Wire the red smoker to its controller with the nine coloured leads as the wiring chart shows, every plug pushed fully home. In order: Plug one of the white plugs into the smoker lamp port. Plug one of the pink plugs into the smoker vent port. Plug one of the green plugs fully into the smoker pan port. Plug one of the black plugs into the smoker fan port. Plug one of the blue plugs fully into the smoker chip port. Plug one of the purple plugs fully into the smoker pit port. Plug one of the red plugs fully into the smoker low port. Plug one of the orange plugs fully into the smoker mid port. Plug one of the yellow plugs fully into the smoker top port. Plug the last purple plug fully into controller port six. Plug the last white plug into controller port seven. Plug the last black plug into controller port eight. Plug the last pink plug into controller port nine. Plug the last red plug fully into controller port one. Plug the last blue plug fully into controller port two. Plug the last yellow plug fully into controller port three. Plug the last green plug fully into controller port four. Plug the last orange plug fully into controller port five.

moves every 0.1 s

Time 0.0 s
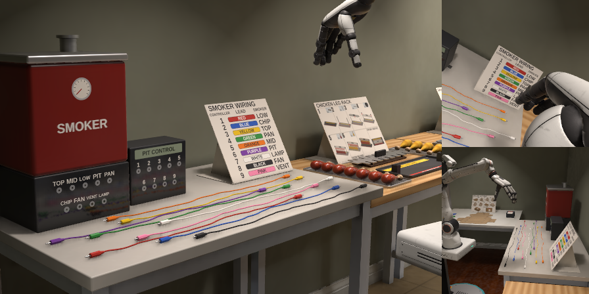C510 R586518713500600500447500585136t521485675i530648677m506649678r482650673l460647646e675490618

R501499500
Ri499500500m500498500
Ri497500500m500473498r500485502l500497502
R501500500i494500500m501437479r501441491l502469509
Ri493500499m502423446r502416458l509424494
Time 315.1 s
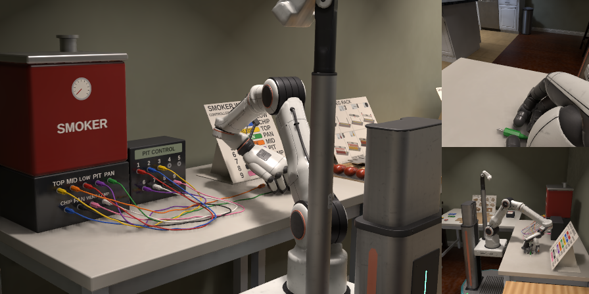C510 R556628756538585536569500427005t525547654i525586657m509562606r486557594l470556584e541540665

R501501499
Rt499504500i500495500
R501500499t499503500i501495500
Rt499498500
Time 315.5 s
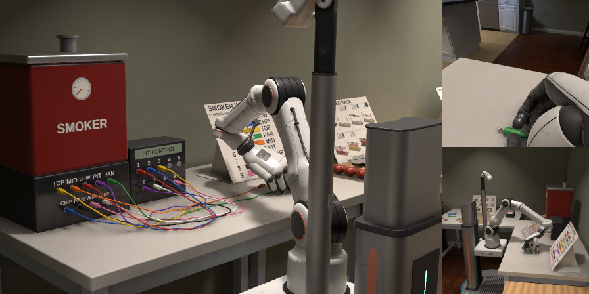C510 R556628756538585536569500427000t525551655i526581657m509562606r486557594l470556584e541540665

Rt499500499i500499499m500500499
Rt500503498i500497497m500500496r500501497l500500498
Rt501507497i501495496m500499495r500500496l501500496
Ri501494497m500500495r500500496l501501496
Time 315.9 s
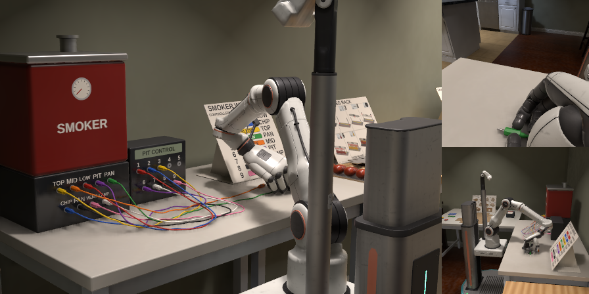C510 R556628756538585536569500427000t525551653i526579655m509562602r486557591l470556582e541540665

Rt500505499i501496499m500500495r500500496l501501496
Rt500502500i500498500m500500496r500500496l501501497
Rm500500496r500501496l501501497
Rt500503499i500497499m500500496r500501496l500501497
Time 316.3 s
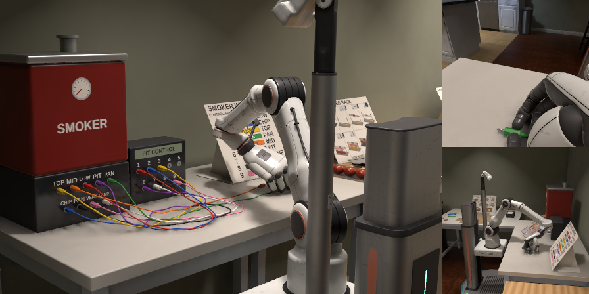C510 R556628756538585536569500427000t525551654i526579656m509562597r486557586l470557578e541540665

R500498499m500500496r500501496l500501497
R500494499m500500496r500501496l500501497
R500487499i500498499m500501497l500501497
R499480498500499500500t500504499i500497499r499502498l500501499
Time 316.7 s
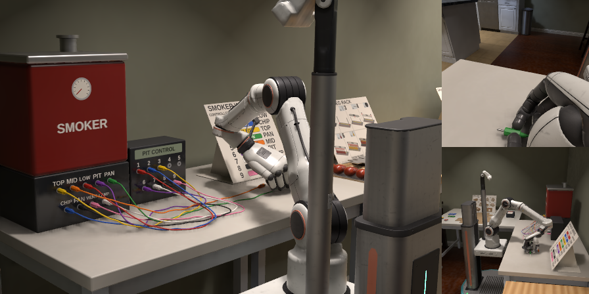C510 R556625756538585536569500427000t525551654i526579656m509562592r486558582l469559574e542539664

R495472497500498500500r499502499
R490465494500496501500l501500500
R481464489501491501500t501504498i501495498
R471471481501485502500t501505498i501494497m500501499r500501499l500500499
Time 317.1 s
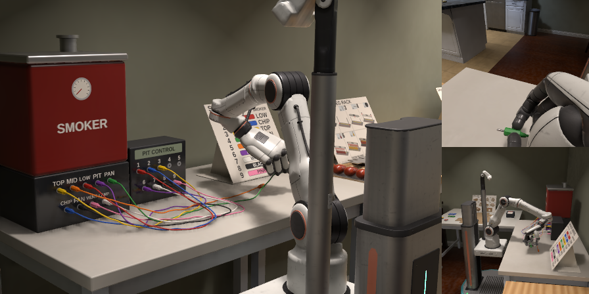C510 R551612754534586539575501433000t525552654i526580657m509563591r485560581l469559574e543535657

R464480476501481504500t501506498
R460487474500478505500t501507497i501493497m500501499r500501498
R458492473500476505500t501508497m500500499r500501499
R459494474500476505500i502492496
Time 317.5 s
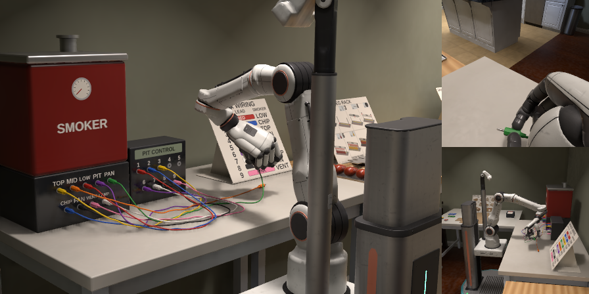C510 R532606744514587548592507461000t525552654i526579657m509564590r486561580l469559573e547528639

R459493474499476505500t501509496
R459493474499475506500
R459493475499475506500
R460494476499476506500
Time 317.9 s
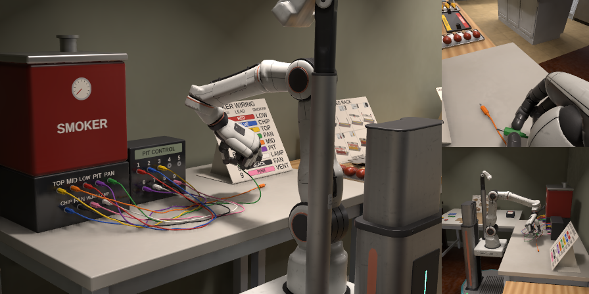C510 R513603733490587549599513497000t525552655i527579657m509564589r486561580l469559573e555525625

R458494476499475506500
R459494476499475506500
R459493476499475506500
R458493477499475506500
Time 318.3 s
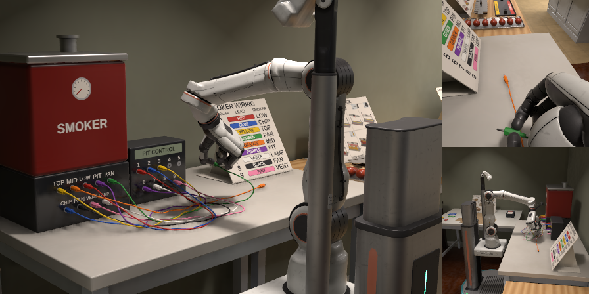C510 R493601722467585540592520533000t525552655i527579657m509564589r486561580l469559573e563525617

R460495480499477506500
R463497483499479506500
R469502490500483505500
R476509500500490503500
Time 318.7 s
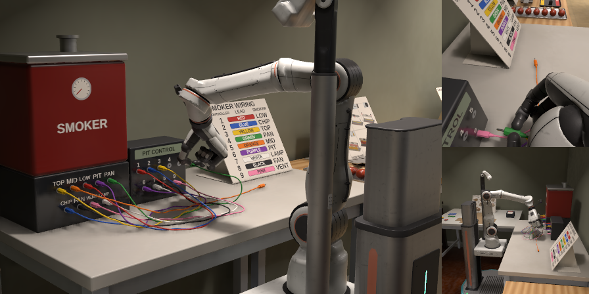C510 R475600714451583527576526559000t525552655i527579657m509564589r486561580l469559573e567525615

R485511507499495502500
R491509508t501508497i500493497
R497505505t502508496
hold
